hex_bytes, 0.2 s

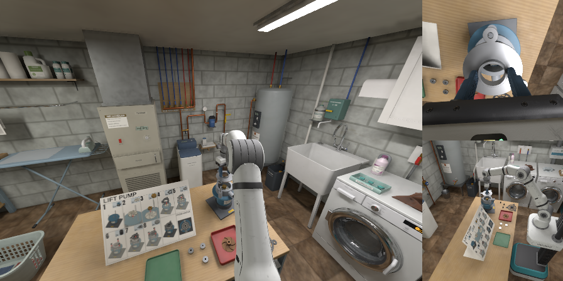R 83 519 711, -1 100 0, 84 1 54, 51. Base. Camera 780, 0 39 92, 100 0 0

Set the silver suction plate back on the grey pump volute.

80E8248008008008009F3800800800
